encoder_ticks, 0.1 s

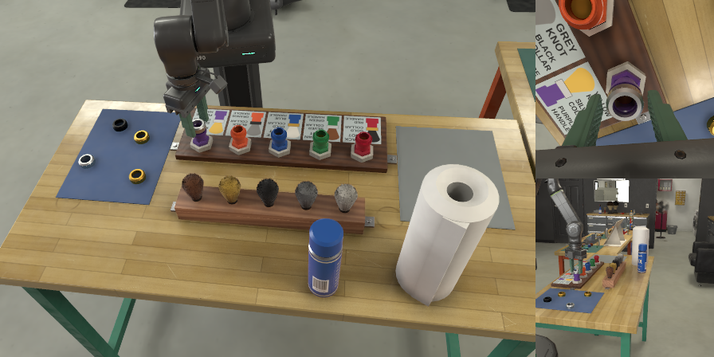R joints 0 42 109 0 30 -61, 443 -68 853, 0 0 -100, 86 -50 0, 45. Torso joints 482. Camera 1212 88 1566, -64 -1 -77, 6 100 -6
2053,2526,3284,2053,2384,1359,45,482

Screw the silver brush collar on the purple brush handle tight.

2051,2526,3287,2047,2379,1061,45,482
